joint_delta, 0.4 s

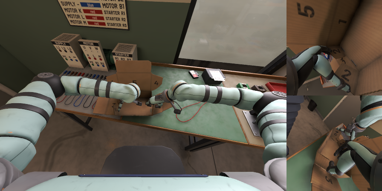R joints 59 55 -70 120 82 -49 6, 377 -57 942, 10 5 -99, 14 99 7, 12, tips 14 22 91, 14 56 92, 6 37 62. L joints 75 38 -86 110 100 -138 138, 413 152 932, -22 50 -84, -97 -17 15, 81, tips 13 21 98, 18 -100 98, 3 -99 99. Torso joints 311. Base. Head 0 50. Camera 97 0 1432, 59 0 -80, 0 -100 0

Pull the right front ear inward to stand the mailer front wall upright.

R473480488467480523462493t500505498i500495498m500500499 L487500513492493513467500t500500500i501500500m514497500
